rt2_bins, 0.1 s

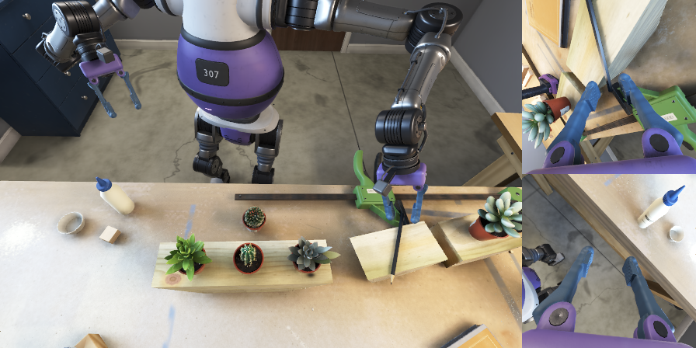R 432 -137 1067, 39 42 -82, 73 -68 0, 49. L 511 600 1001, 42 40 -81, -15 -85 -50, 32. Camera 830 340 1516, -54 -13 -83, -26 96 2

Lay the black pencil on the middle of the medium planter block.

0 128 128 128 128 128 128 130 125 129 131 128 128 128 173
